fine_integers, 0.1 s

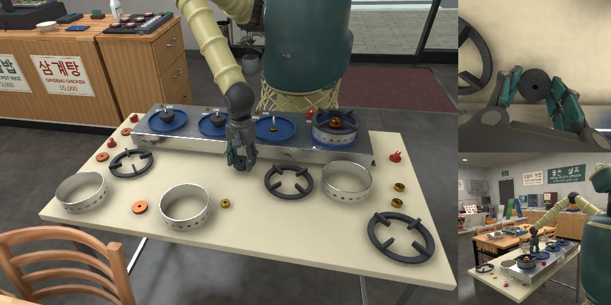R 739 46 42, -1 -1 -100, 0 -100 1, 56. Base. Camera 1388 390 665, -67 -40 -62, -47 88 -6
73873,4650,4152,31331,-21,-79,5613,0,0,0

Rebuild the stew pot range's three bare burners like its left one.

73035,4889,8433,31315,-19,-63,4633,0,0,-1
